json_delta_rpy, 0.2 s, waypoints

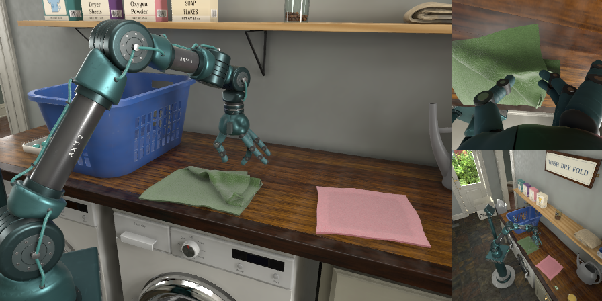R 584 231 1003, 2 -2 -100, 82 -56 2, 43, tips 0 -31 144, 35 102 129, 12 30 146, -12 30 147, -35 101 130. Camera 184 -734 1418, 34 87 -35, 93 -36 0

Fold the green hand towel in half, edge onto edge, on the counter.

{"arm": {"position": {"x": 26.0, "y": 34.5, "z": -5.3}, "rotation": {"roll": -0.4, "pitch": -1.1, "yaw": 5.0}, "thumb": {"thumb_x": 0.0, "thumb_y": -0.4, "thumb_z": 0.3}, "index": {"index_x": 0.0, "index_y": -0.1, "index_z": 0.1}, "middle": {"middle_x": 0.0, "middle_y": -0.4, "middle_z": -0.1}, "ring": {"ring_x": 0.0, "ring_y": -0.3, "ring_z": 0.0}, "little": {"little_x": 0.0, "little_y": 1.2, "little_z": -1.3}}}
